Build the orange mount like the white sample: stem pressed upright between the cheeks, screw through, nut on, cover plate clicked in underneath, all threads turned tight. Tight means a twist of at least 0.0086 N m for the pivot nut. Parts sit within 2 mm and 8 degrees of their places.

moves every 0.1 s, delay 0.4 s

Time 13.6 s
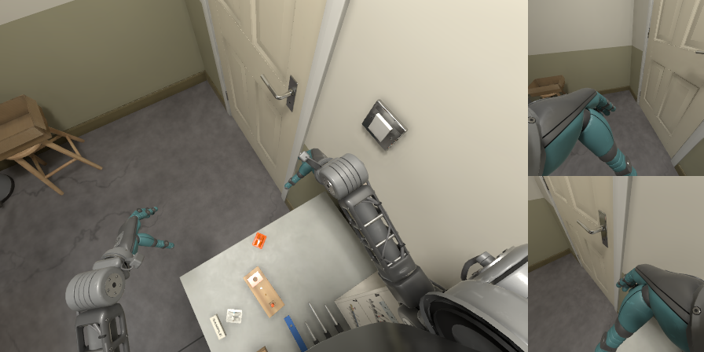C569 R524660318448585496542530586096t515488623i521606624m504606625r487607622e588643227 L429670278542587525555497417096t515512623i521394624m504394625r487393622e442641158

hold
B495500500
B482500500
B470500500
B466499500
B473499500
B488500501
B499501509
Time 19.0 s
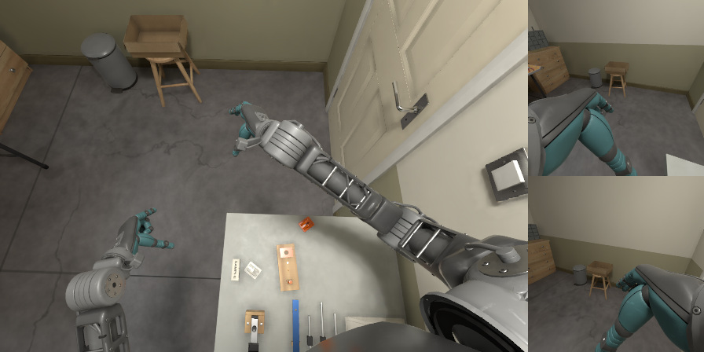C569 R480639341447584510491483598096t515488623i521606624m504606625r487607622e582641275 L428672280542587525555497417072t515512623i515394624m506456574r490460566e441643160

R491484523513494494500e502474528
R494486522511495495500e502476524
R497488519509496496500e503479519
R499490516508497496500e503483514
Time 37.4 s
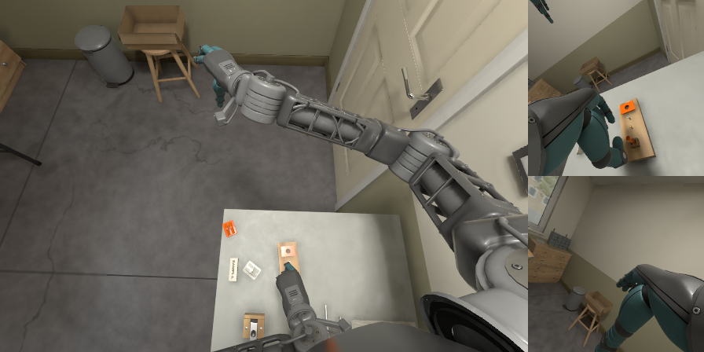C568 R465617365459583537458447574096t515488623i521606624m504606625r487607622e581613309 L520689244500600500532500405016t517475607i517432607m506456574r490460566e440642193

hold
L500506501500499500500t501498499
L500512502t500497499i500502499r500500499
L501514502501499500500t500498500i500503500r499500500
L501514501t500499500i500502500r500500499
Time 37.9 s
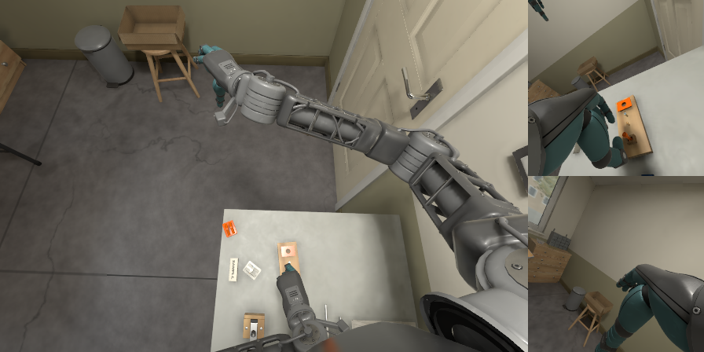C568 R465617365459583537458447574096t515488623i521606624m504606625r487607622e581613309 L520691243500600500531500405016t517475607i517432607m506456574r490460566e440642192

L500512500t500496499i500503499m500500497r500500498e501500502
L500509500t500500499i500501500m500500501r501500500
L500507500t500498499i500503499m500500499r500500499
L500506499t500502501i500499501m500500502r500500502
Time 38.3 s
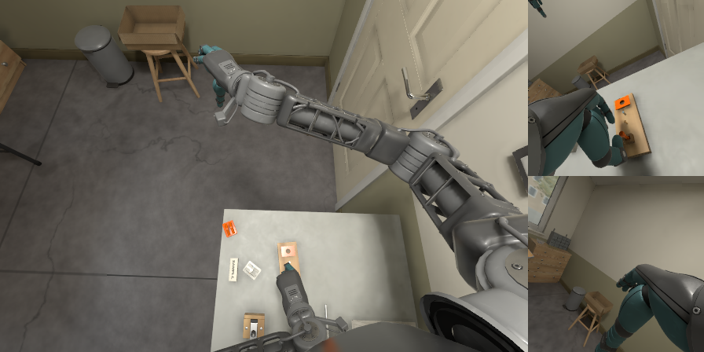C568 R465617365459583537458447574096t515488623i521606624m504606625r487607622e581613309 L520696244500600501532500405012t517472606i517434607m506457574r490460566e441642191

L500504499
L500501500r500500501
hold
hold
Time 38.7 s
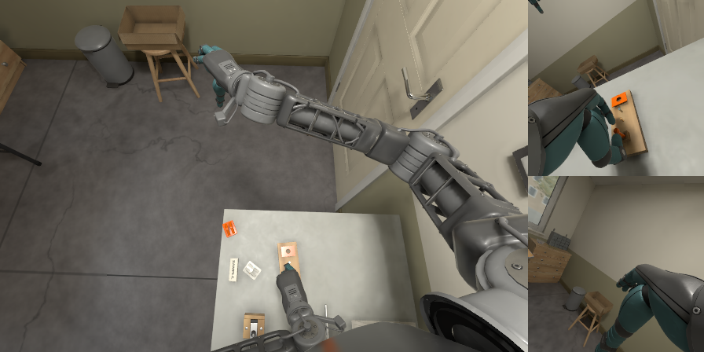C568 R465617365459583537458446574096t515488623i521606624m504606625r487607622e581613309 L520699244500600501532501405010t517471605i518435607m506457573r490460565e441642192

Lt500495500i500505500
hold
Li500505500
Li501505500
Li501505500
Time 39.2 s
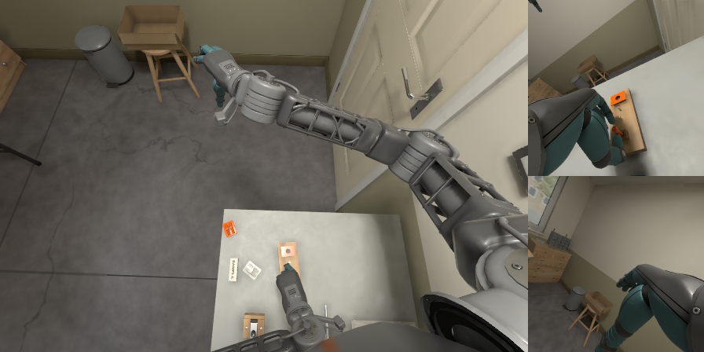C568 R465617365459583537458447574096t515488623i521606624m504606625r487607622e581613309 L520700244500600501532500405012t517472606i518434608m506457574r490460566e441642192

Lt501498500i501505500
Lt500497500i500505500
Lt500496500i500503500
Lt500499499i500502499m500500499
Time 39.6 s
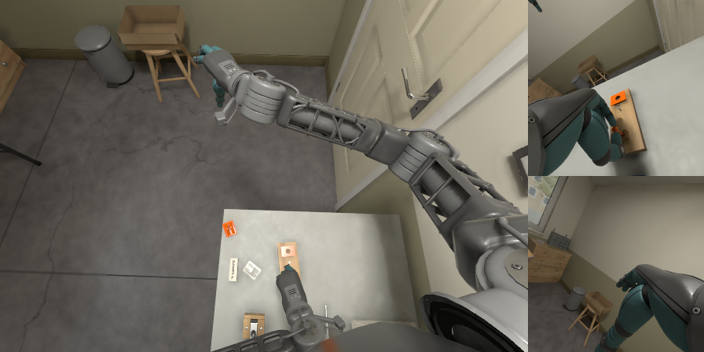C568 R465617365459583537458447574096t515488623i521606624m504606625r487607622e581613309 L520700244500600501532500405004t517467606i518440608m506457574r490460566e441642192

Lt501497498i501504497m500500497r500500497
Lt501497497
Lt501495497i501505497m500500497r500500497
Lt500495498i501505498m500500497r500500497
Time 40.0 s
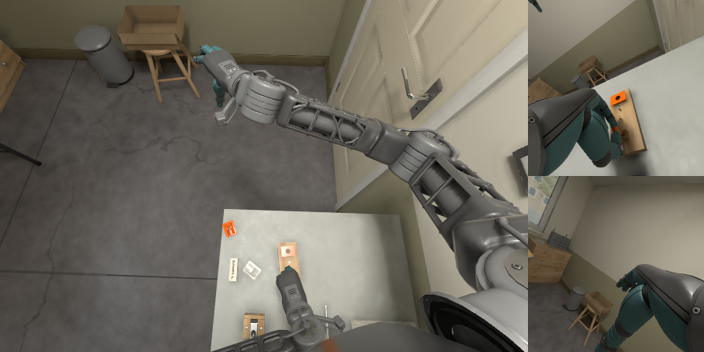C568 R465617365459583537458447574096t515488623i521606624m504606625r487607622e581613309 L520700244500600501532500405000t517465607i519445609m506457574r490460566e441642192

Lm500500497
Lm500500497r500500497
hold
Lm500500497r500499497
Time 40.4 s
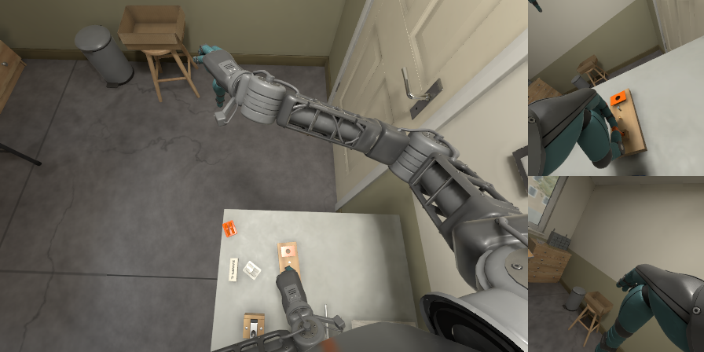C568 R465617365459583537458447574096t515488623i521606624m504606625r487607622e581613309 L520700244500600501532500405000t518465606i519445608m506457571r490460563e441642192

L500498500
L497489502499501500500m500500497r500499498
L493480505499504499500
L485477513499510498500e473490510
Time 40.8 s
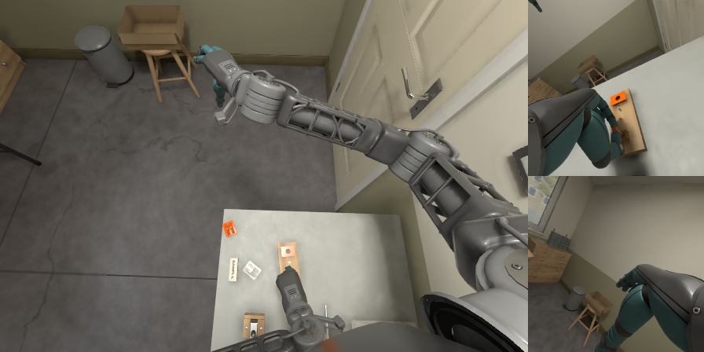C568 R465617365459583537458447574096t515488623i521606624m504606625r487607622e581613309 L520700244500600501532500405000t517465606i519445608m506456567r490460559e441642192

L477479519498515497500m500499499r500499499e461484514
L474485523498518497500e458480513
L474492522498518497500e459477511
L475498521498518496500
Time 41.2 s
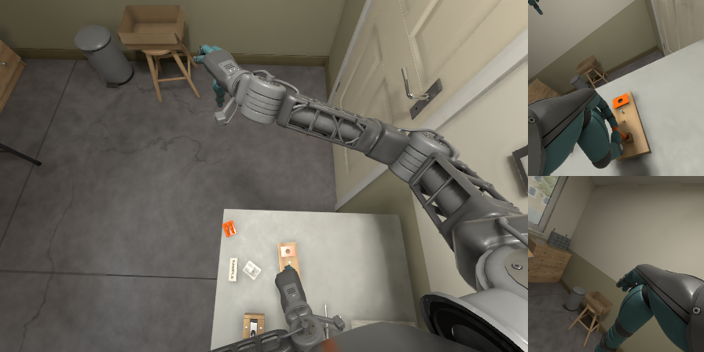C568 R465617365459583537458447574096t515488623i521606624m504606625r487607622e581613309 L519696245501600500530499405000t517465606i519445608m507456564r490458557e439641192

L474500522498518496500
L474500522498518496500
L475500522498518496500
L475500521501517496500e473472509
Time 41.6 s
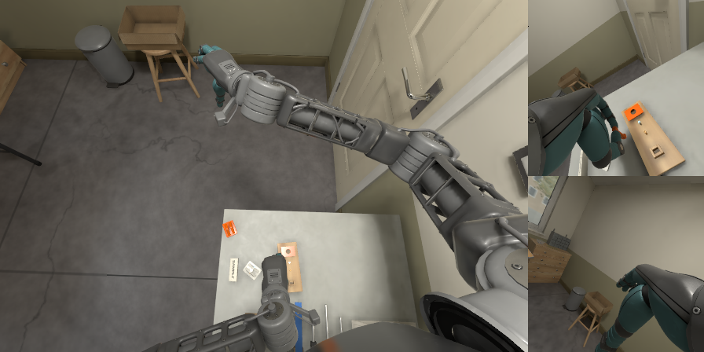C568 R465617365459583537458446573096t515488623i521606624m504606625r487607622e582613309 L509689253505600496506496400000t517465606i519445608m507456563r490457556e422633198

L476500520505516495500e475473505
L477501518508515494500
L478501516509514493500
L478501516510514493500
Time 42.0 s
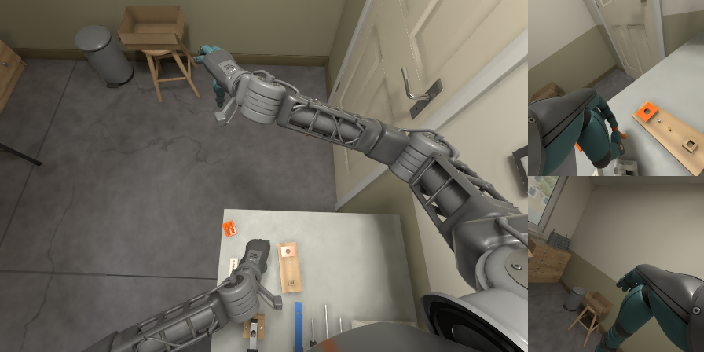C568 R465617365459583537458446573096t515488623i521606624m504606625r487607622e581613309 L498689263509599492479494402000t517465606i519445608m506455563r490457556e408622201

L478501517511514493500
L478501517511513493500
L479501516510513492500
L478505517510513492500
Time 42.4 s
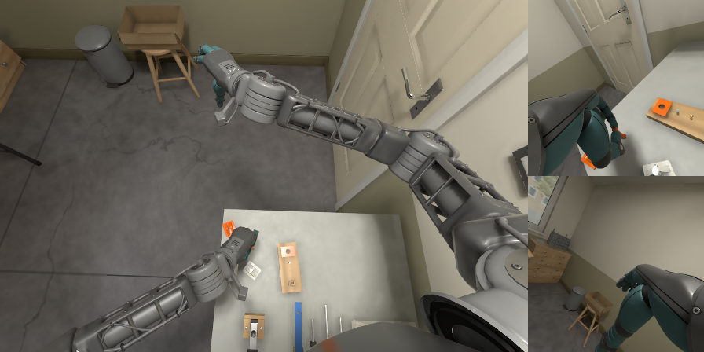C568 R465617365459583537458446574096t515488623i521606624m504606625r487607622e581613309 L488689271516599499458506410000t517465606i519445608m507455563r490457556e399612202

L478509518510513493500
L482511515509512494500
L486510511508510495500
L490508507505507496500
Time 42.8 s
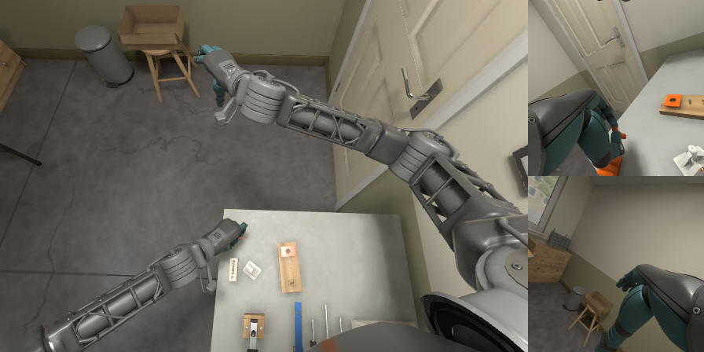C568 R465617365459583537458446574096t515488623i521606624m504606625r487607622e581613309 L478690278527596511442525422000t517465606i519445608m506455563r490457556e393603204

L493505505503504498500
hold
hold
L500501500500500500500
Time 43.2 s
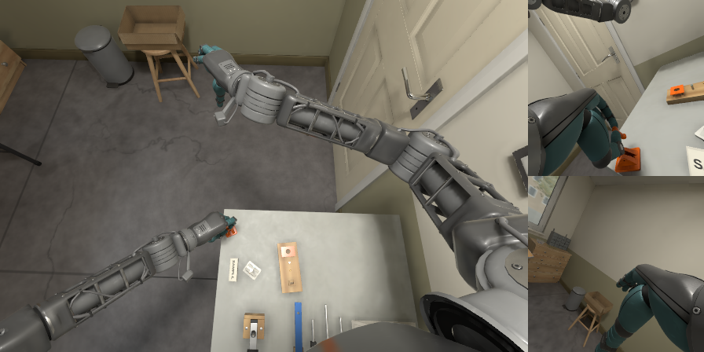C568 R465617365459583537458446573096t515488623i521606624m504606625r487607622e581613309 L470694285538591518433540438000t517465606i519445608m507455563r490457556e394598213

L500500500
L500501500500501500500
L500505501503505499500
L499508502505509498500
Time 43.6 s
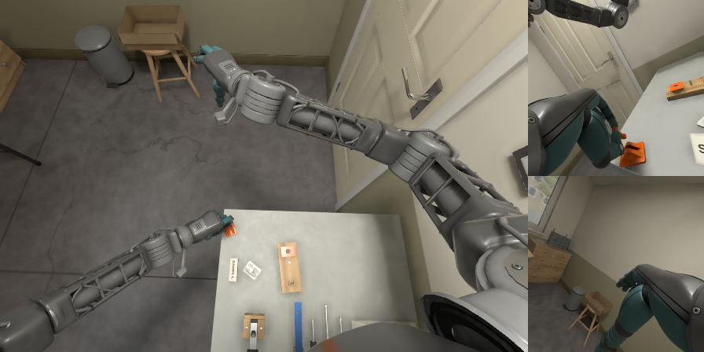C568 R465617365459583537458447574096t515488623i521606624m504606625r487607622e581613309 L469695286540590519432543441000t517465606i519445608m507455563r490457556e395599214

L499506501503507498500
hold
hold
hold
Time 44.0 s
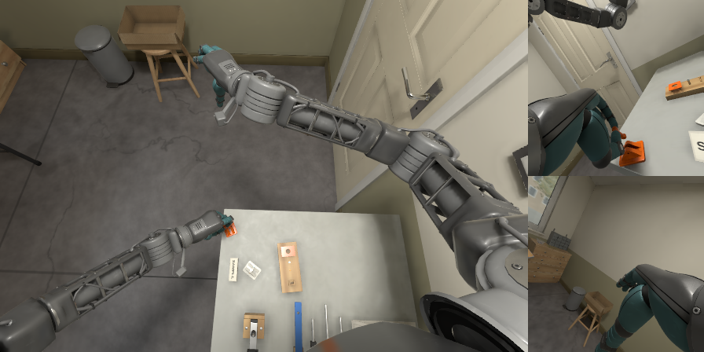C568 R465617365459583537458447574096t515488623i521606624m504606625r487607622e581613309 L468696286541589520430545444000t517465606i519445608m507455563r490457556e396599215

L499501500
L498502499501499500500t502496499i501505497r500499500
L498503498
L498503498
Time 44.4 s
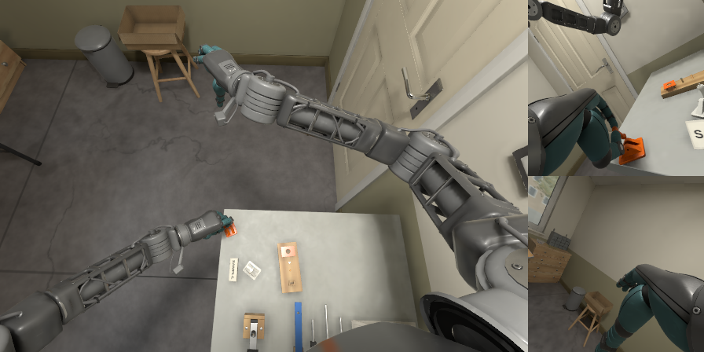C568 R465617365459583537458447574096t515488623i521606624m504606625r487607622e581613309 L468697287544588520428547450000t517465606i519445608m507455563r490457556e398600218

L498501500500500501500
L498501500499500502500
L499501500498500504500
L500500500498500504500
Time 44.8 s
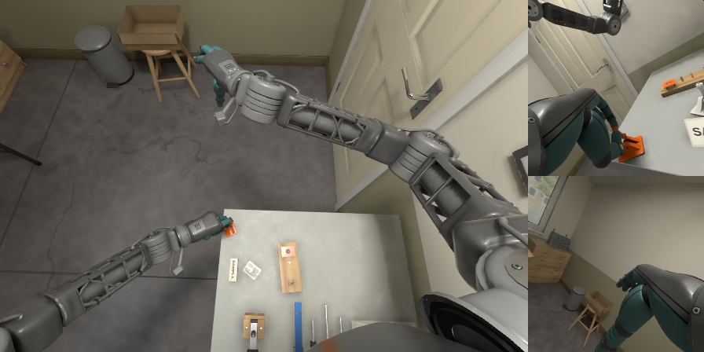C568 R465617365459583537458447574096t515488623i521606624m504606625r487607622e581613309 L468698286544588521428548450000t518465606i519446608m507455563r490457556e398601216

L501499500498500505500
L501500500498500506500
L502500501497500507500
L501500501497500507500
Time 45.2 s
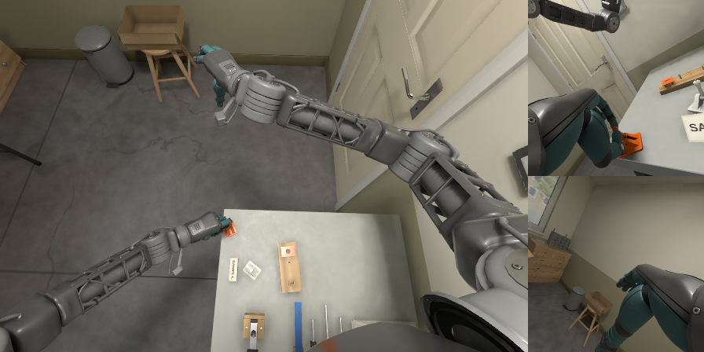C568 R465617365459583537458447574096t515488623i521606624m504606625r487607622e581613309 L467699286541589519427545449000t519465606i520446608m507455563r490457556e397600217

L502499501497500506500
L501499500497500506500
L502500500497500507500
L501500501497500507500
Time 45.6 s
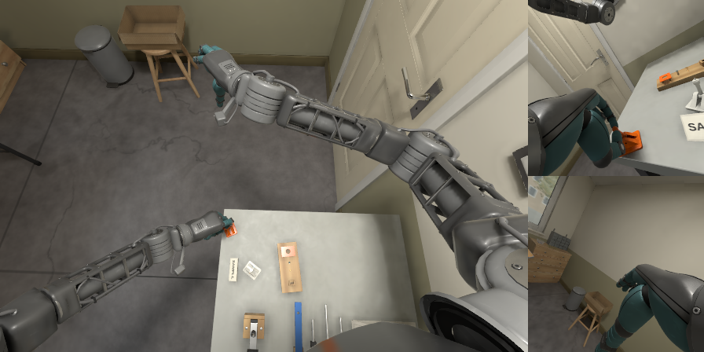C568 R465617365459583537458447574096t515488623i521606624m504606625r487607622e581613309 L467699286532593516423535447000t519465606i520446608m506455563r490457556e397595221

L502500501497500506500
L502500501497500506500
L502500500497500507500
L501500500498500507500t499495498
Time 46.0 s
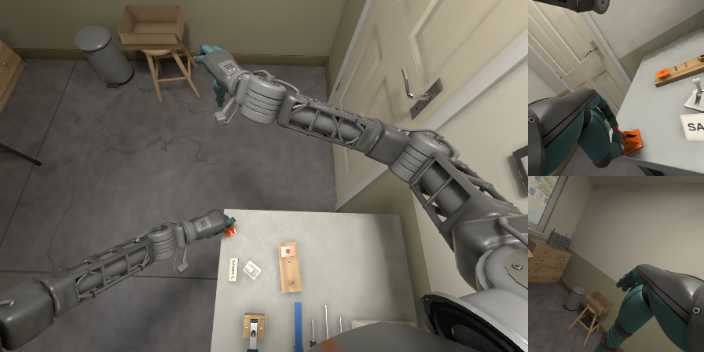C568 R465617365459583537458446574096t515488623i521606624m504606625r487607622e581613309 L467699286524596512420527446000t519465607i520446608m507455563r490457556e398592224

L501500501498500505500
L501501501498500505500
L501500501498500505500
L501500500498500504500
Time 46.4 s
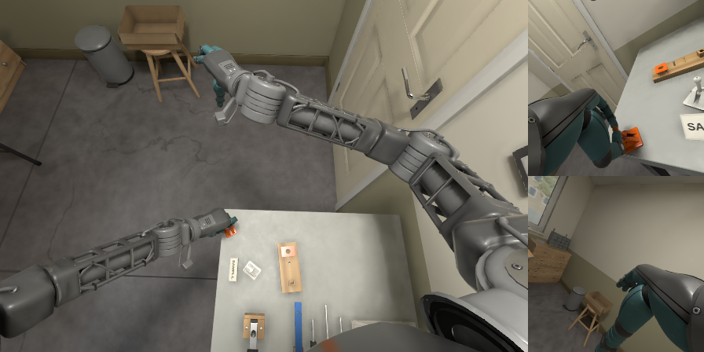C568 R465617365459583537458447574096t515488623i521606624m504606625r487607622e581613309 L468699286515599507418516445000t519465607i520446608m506455563r490457556e400587230

hold
L500501500
hold
hold
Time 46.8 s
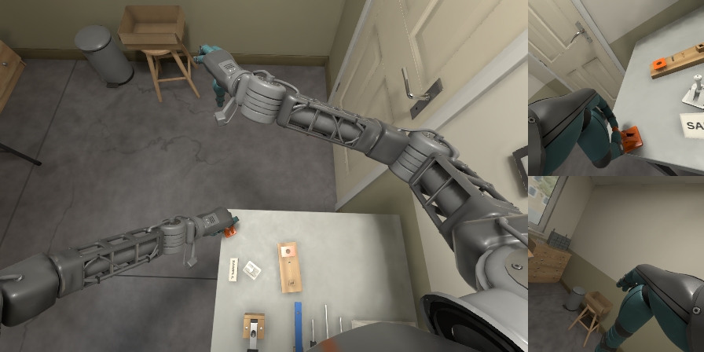C568 R465617365459583537458446574096t515488623i521606624m504606625r487607622e581613309 L468699287507600505417508445000t517465606i520446608m506455563r490457556e402583234

hold
L500501500
hold
L500502500
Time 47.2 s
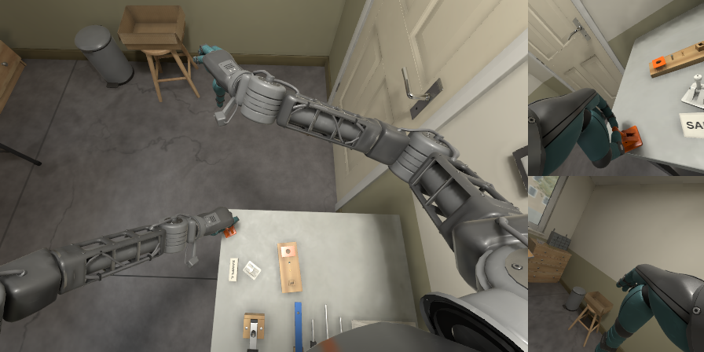C568 R465617365459583537458447574096t515488623i521606624m504606625r487607622e581613309 L468699287506600503417507445000t517465606i520446608m506455563r490457556e403582236

hold
L500502500
hold
L500501501
L499502501
